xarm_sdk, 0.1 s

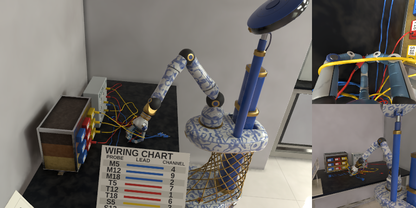R 598 175 19, 54 30 -79, 77 -56 32, 11, tips 0 -13 133, 11 6 133, -12 8 134. Base. Camera 710 1411 990, -17 -85 -50, -99 15 7
arm.set_servo_cartesian([598.0, 175.4, 19.2, 158.1, -32.2, 66.3])
arm.set_gripper_position(66)
arm.move_thumb(0.0, -13.3, 133.5)
arm.move_index(10.8, 6.3, 133.0)
arm.move_middle(-12.4, 8.2, 133.8)
base.move(0.0, 0.0, 0.0)

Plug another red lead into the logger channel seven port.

arm.set_servo_cartesian([613.5, 183.0, 5.0, 157.6, -32.3, 66.4])
arm.set_gripper_position(0)
arm.move_thumb(0.0, -8.3, 127.5)
arm.move_index(13.8, 7.3, 132.0)
arm.move_middle(-6.4, -1.8, 125.8)
base.move(0.1, 0.1, 0.0)
